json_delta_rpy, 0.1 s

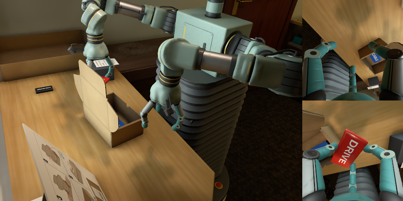R 481 -168 973, 1 -1 -100, -83 -56 0, 68, tips 0 -49 146, 32 20 146, -33 20 146. L 461 212 989, 0 -14 -99, 100 -9 1, 89, tips 0 53 147, 45 -26 147, -45 -26 146. Base. Camera 898 682 1482, -54 -64 -55, -79 61 6

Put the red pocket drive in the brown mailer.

{"right": {"position": {"x": 1.7, "y": 24.7, "z": -1.4}, "rotation": {"roll": 0.0, "pitch": 0.0, "yaw": -5.1}, "grip": 0.37}, "left": {"position": {"x": 0.4, "y": 0.3, "z": -0.3}, "grip": 0.62}}
